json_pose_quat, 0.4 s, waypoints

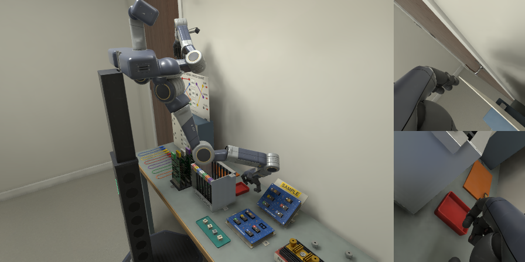R 424 -328 80, 9 4 -100, -12 99 3, 29, tips 16 16 107, 16 78 108, 6 44 74, -10 41 66, -21 39 59. L 392 381 645, 0 0 -100, -25 -97 0, 96, tips 15 12 123, 21 -106 124, 4 -106 125, -13 -107 122, -28 -104 102. Base. Camera -238 -1166 846, 38 84 -39, 90 -43 -5
{"right": {"position": [0.424, -0.328, 0.080], "rotation": [0.044, -0.059, 0.997, 0.015], "gripper": 0.029, "thumb": [0.016, 0.016, 0.107], "index": [0.016, 0.078, 0.108], "middle": [0.006, 0.044, 0.074], "ring": [-0.010, 0.041, 0.066], "little": [-0.021, 0.039, 0.059]}, "left": {"position": [0.392, 0.381, 0.645], "rotation": [0.001, -0.992, 0.126, 0.001], "gripper": 0.096, "thumb": [0.015, 0.012, 0.123], "index": [0.021, -0.106, 0.124], "middle": [0.004, -0.106, 0.125], "ring": [-0.013, -0.107, 0.122], "little": [-0.028, -0.104, 0.102]}, "base": [0.000, 0.000, 0.000]}

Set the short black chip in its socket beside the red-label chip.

{"right": {"position": [0.476, -0.189, 0.076], "rotation": [0.063, -0.072, 0.995, 0.021], "gripper": 0.030, "thumb": [0.015, 0.017, 0.107]}, "left": {"position": [0.392, 0.382, 0.645]}}
